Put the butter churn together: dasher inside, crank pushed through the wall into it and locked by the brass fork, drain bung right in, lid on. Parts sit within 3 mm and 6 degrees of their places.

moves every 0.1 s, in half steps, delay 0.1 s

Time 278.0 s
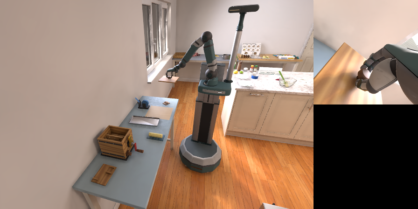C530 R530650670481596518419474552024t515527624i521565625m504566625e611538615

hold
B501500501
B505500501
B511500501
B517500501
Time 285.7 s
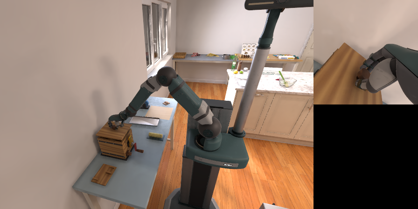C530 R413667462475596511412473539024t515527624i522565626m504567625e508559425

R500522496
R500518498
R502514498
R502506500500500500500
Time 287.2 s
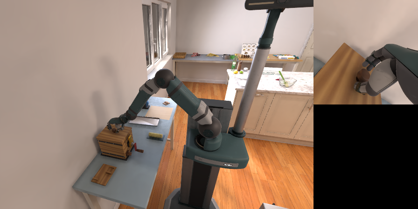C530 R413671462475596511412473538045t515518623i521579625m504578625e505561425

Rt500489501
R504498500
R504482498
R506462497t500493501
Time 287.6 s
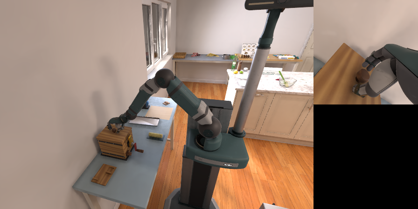C530 R413670462475596511412473539053t515510624i521577625m504578625e506560425

R508444497t500503500
R512430497t500507500
R513418495t500508500
R513408493
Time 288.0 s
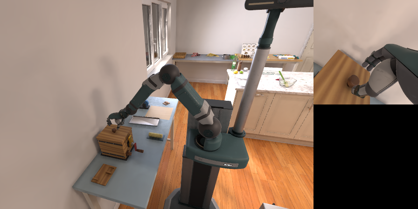C530 R415658461475596511412473538050t515512624i521577625m504578625e512555423

R517400492
R515418494
R508456497
hold
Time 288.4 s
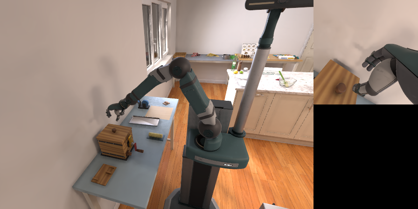C530 R418640460475596511412473538047t515516625i521577625m504578625e523547418

hold
hold
hold
hold
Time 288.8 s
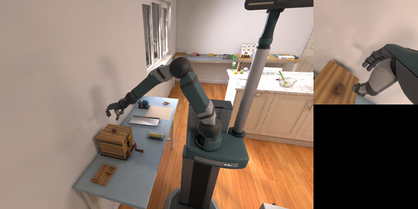C530 R418640460475596511412473538047t515516625i521577625m504578625e524546418

hold
hold
hold
hold
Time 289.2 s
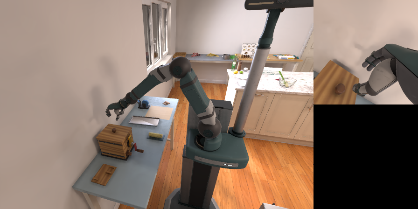C530 R418640460475596511412473538047t515516625i521577625m504578625e524546418

hold
hold
hold
hold
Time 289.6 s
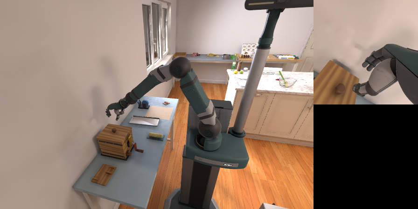C530 R418640460475596511412473538047t515516625i521577625m504578625e524546418

hold
hold
hold
hold
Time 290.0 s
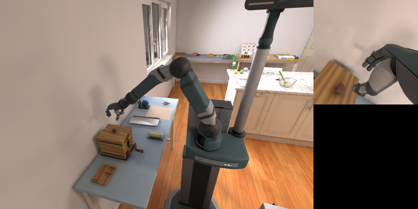C530 R418640460475596511412473538047t515516625i521577625m504578625e524546418

done
